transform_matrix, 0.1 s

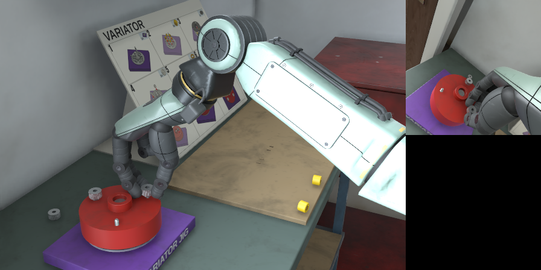R 611 -53 893, 0 0 -100, 100 10 0, 11, tips 20 41 148, 31 71 150, 8 72 150, -13 50 70. Camera 238 451 1278, 44 -79 -43, -88 -48 0
matrix: -0.097 0.995 0.003 0.611 0.995 0.097 -0.001 -0.053 -0.001 0.003 -1.000 0.893; gripper: 0.011; thumb: 0.020 0.041 0.148; index: 0.031 0.071 0.150; middle: 0.008 0.072 0.150; ring: -0.013 0.050 0.070

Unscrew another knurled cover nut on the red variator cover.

matrix: -0.010 1.000 0.003 0.611 1.000 0.010 -0.001 -0.053 -0.001 0.003 -1.000 0.893; gripper: 0.012; thumb: 0.020 0.040 0.148; index: 0.031 0.072 0.150; middle: 0.008 0.073 0.150; ring: -0.013 0.050 0.071
